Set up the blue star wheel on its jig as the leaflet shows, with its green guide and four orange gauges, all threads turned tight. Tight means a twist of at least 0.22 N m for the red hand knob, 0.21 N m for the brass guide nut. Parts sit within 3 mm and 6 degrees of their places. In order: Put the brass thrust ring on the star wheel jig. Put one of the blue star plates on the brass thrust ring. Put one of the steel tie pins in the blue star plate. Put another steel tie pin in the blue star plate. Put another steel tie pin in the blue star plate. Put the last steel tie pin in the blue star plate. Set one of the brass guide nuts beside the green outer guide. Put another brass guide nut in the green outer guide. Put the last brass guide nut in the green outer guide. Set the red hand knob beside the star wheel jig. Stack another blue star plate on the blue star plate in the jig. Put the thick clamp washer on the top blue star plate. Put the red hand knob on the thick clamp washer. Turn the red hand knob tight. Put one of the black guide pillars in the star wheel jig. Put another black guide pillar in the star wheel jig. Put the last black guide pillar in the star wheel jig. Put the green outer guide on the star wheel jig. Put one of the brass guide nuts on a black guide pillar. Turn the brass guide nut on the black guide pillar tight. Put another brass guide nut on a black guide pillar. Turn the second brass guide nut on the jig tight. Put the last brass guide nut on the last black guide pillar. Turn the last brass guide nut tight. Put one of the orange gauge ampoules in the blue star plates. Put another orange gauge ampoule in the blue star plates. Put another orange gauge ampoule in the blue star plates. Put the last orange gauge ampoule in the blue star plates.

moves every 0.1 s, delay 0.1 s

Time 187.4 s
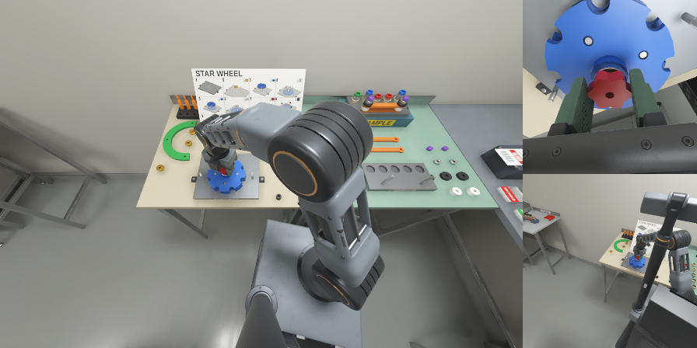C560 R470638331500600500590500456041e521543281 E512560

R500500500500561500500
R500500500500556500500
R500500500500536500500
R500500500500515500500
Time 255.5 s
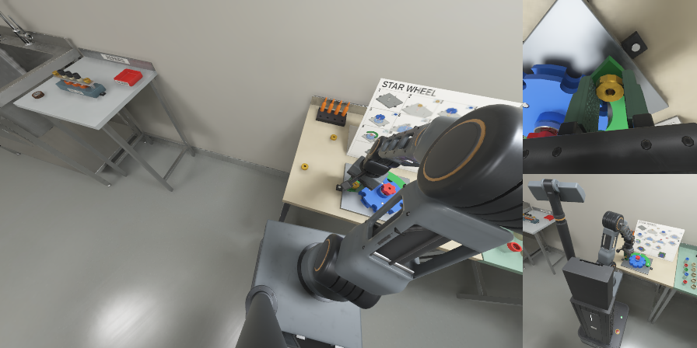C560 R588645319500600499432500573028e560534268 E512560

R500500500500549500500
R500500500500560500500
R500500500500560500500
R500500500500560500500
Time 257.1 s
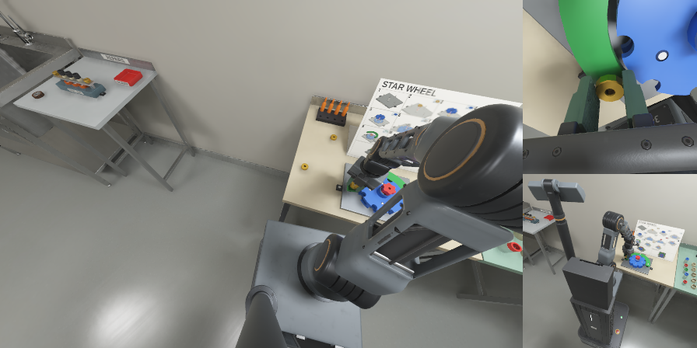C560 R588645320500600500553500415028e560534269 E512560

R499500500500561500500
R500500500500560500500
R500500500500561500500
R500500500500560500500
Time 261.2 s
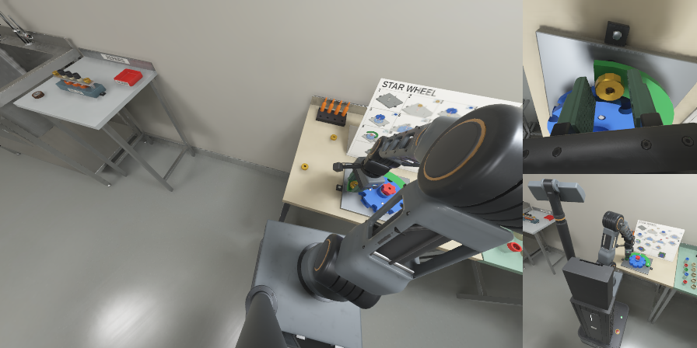C560 R588645319499600500472500596037e560534269 E512560

hold
R500500500500498500500
hold
hold
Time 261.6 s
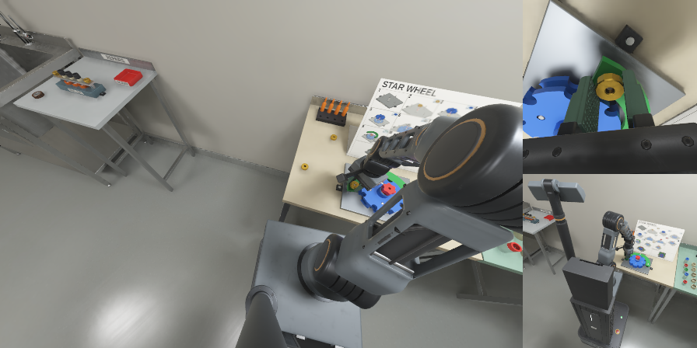C560 R588645319499600499453500588027e560534269 E512560

hold
hold
R500499500500524500500
R500500500500547500500
R500500500500557499500
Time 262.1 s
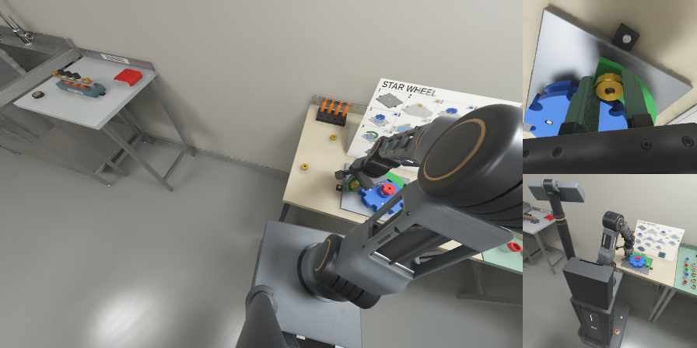C560 R588645319499600500474500597027e560534268 E512560

R500500500500557499500
R500500500500558500500
R500499500500558500500
R500499500500558500500
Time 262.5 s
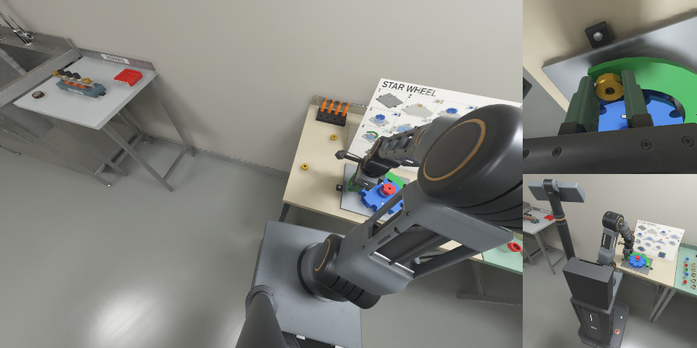C560 R588645319500600500554500584027e560534268 E512560

R500500500500558500500
R500500500500559500500
R500500500500559500500
R500500500500558500500
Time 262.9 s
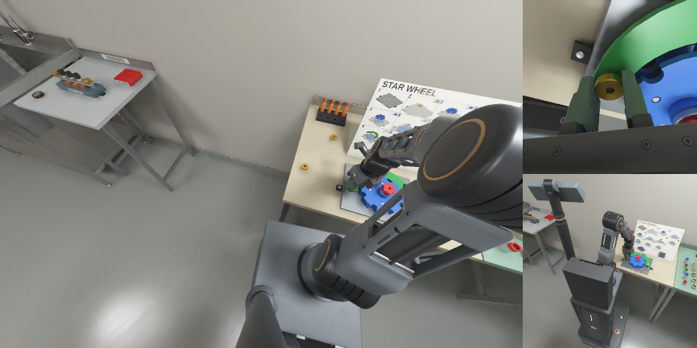C560 R588645319500600499599500515027e560534269 E512560

R500500500500558500500
R500500500500558500500
R500500500500557500500
R500500500500558500500
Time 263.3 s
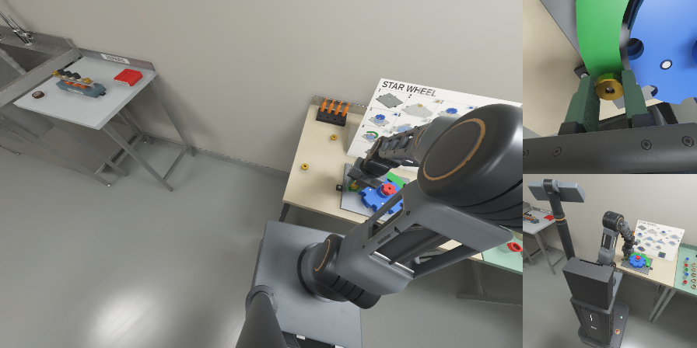C560 R588645319500600499569500428027e560534269 E512560

R500500500500558500500
R500500500500558500500
R500500500500557500500
R500500500500558500500
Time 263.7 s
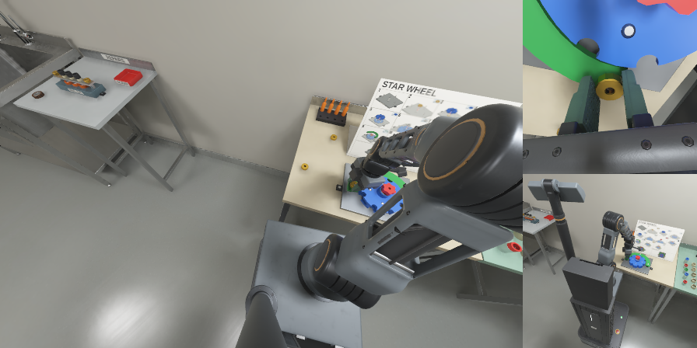C560 R588645319499600500492499400027e560534269 E512560

R500500500500558500500
R500500500500557500500
R500500500500557500500
R500500500500558500500
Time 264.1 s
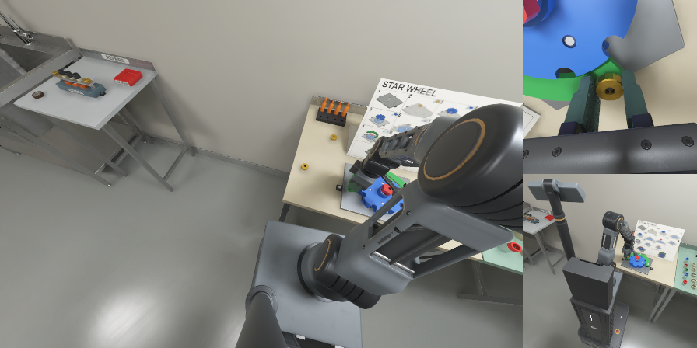C560 R588645319499600500420499440027e560534269 E512560

R500500500500558500500
R500500500500559500500
R500500500500554500510
R500500500500534500500
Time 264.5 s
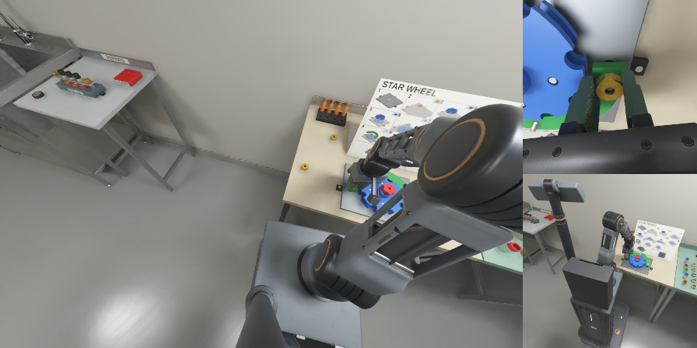C560 R588645320500600500400500509027e560534269 E512560

R500499500500513500500
hold
hold
R500500500
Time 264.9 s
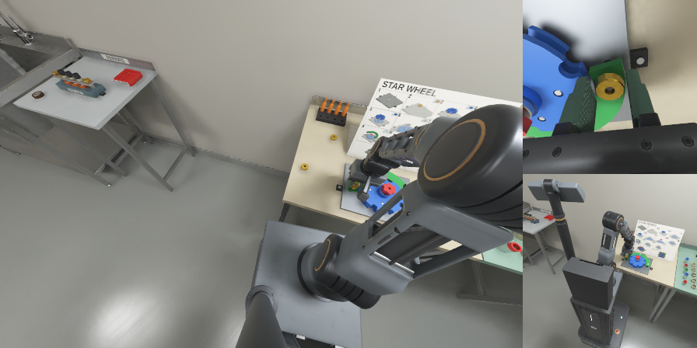C560 R588645320500600500404500529037e560534268 E512560

hold
hold
R500500500500477500500
R500500500500453500500
R500500500500443500500
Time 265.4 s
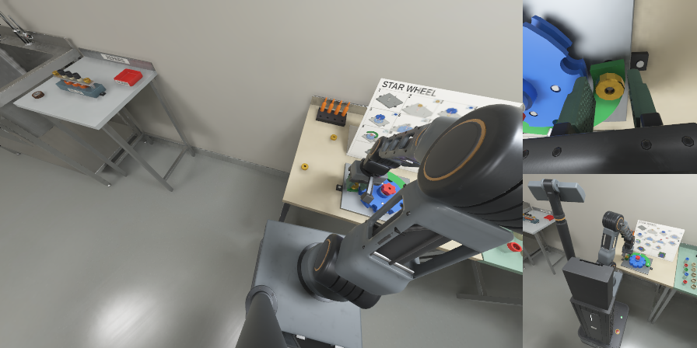C560 R588645320500600500400500497037e560534268 E512560

R500500500500443500500
R500500500500442500500
R500500500500442500500
R500499500500442500500
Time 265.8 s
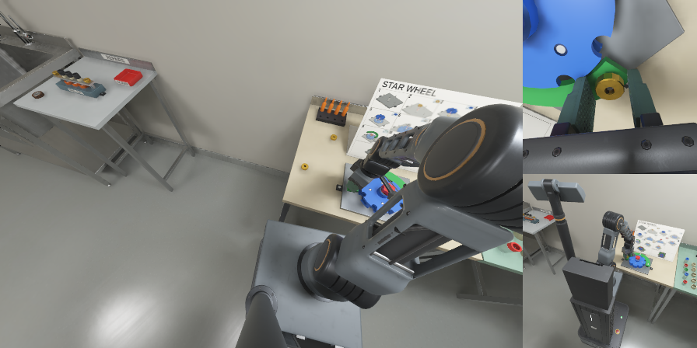C560 R588645319500600500436500423037e560534269 E512560

R500499500500442500500
R500500500500442500500
R500500500500442500500
R500500500500442500500
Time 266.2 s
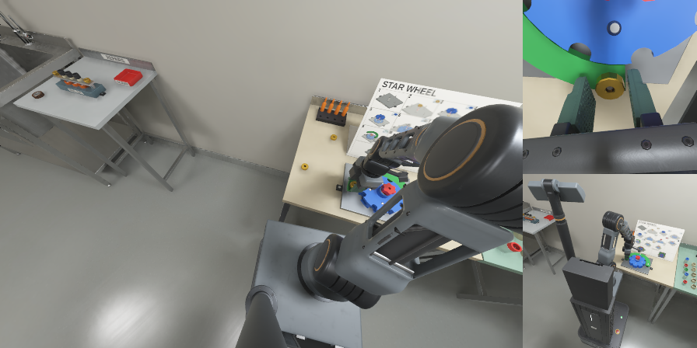C560 R588645319500600500504500400037e560534268 E512560

R500500500500442500500
R500500500500443500500
R500500500500442500500
R500500500500442500500
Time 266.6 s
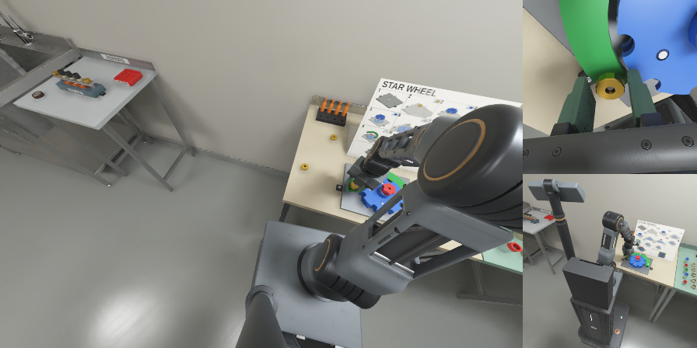C560 R588645319500600500584500446037e560534268 E512560

R500500500500443500500
R500500500500443500500
R500500500500442500500
R500500500500442500500
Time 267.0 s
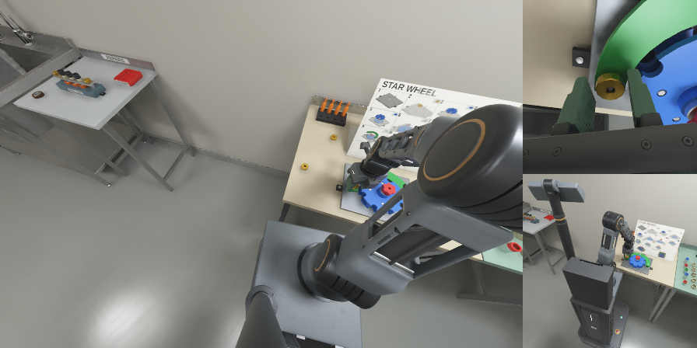C560 R588645319500600500599500517037e560534269 E512560

R500500500500442500500
R500499500500442500500
R500499500500443500500
R500500500500442500500
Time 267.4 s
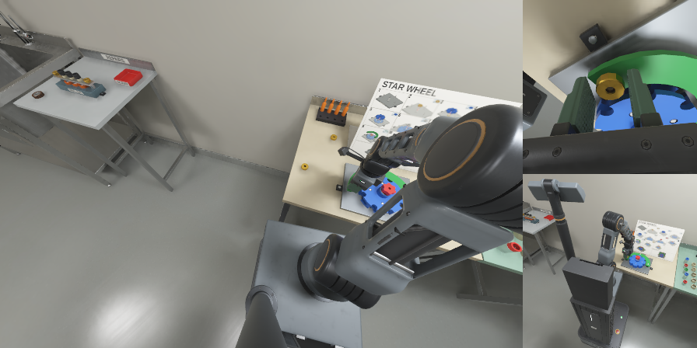C560 R588645319500600499553501585037e560534268 E512560

R500500500500442500500
R500500500500443500500
R500500500500446500463
R501500500500466500500
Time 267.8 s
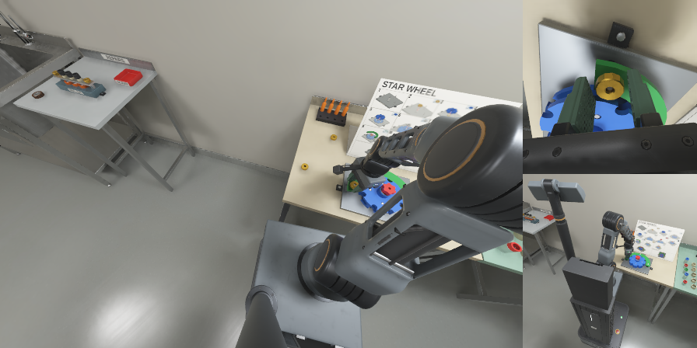C560 R588645319500600499463501593037e560534268 E512560

R501500500500487500500
R500500500
hold
hold
hold
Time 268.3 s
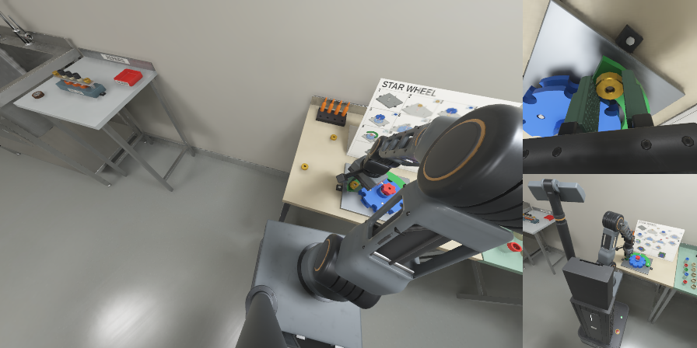C560 R588645319500600499453501588027e560534269 E512560

hold
R500500500500523500500
R500500500500546500500
R500500500500556500500
R500500500500556500500
